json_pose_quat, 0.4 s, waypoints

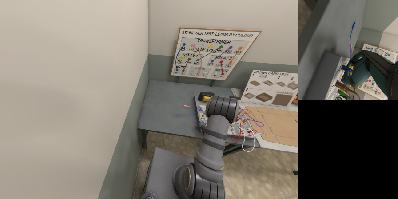R 448 -143 58, 61 -55 -57, 67 74 0, 6, tips 13 26 90, 15 51 92, 5 38 53. Base. Camera 14 178 763, 62 17 -77, 26 -97 0
{"arm": {"position": [0.448, -0.143, 0.058], "rotation": [0.431, 0.318, 0.828, -0.164], "gripper": 0.006, "thumb": [0.013, 0.026, 0.090], "index": [0.015, 0.051, 0.092], "middle": [0.005, 0.038, 0.053]}, "base": [0.000, 0.000, 0.000]}

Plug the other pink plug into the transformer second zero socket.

{"arm": {"position": [0.496, -0.110, 0.161], "rotation": [0.273, 0.470, 0.826, -0.150], "gripper": 0.013, "thumb": [0.014, 0.022, 0.091], "index": [0.014, 0.058, 0.092], "middle": [0.005, 0.036, 0.062]}}
